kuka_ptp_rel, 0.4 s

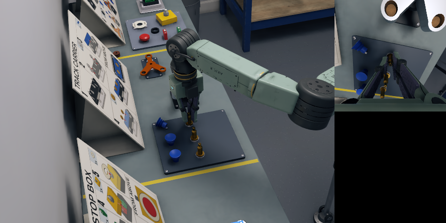R joints -45 105 83 98 74 95 24, 729 -56 38, 0 0 -100, -98 -18 0, 11. Torso joints 585. Camera 929 915 923, -11 -75 -66, -97 21 -8

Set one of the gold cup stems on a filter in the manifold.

PTP_REL {A1 2.39, A2 3.48, A3 -3.04, A4 -3.36, A5 -3.54, A6 3.39, A7 -0.51}
GRIP(0.4)
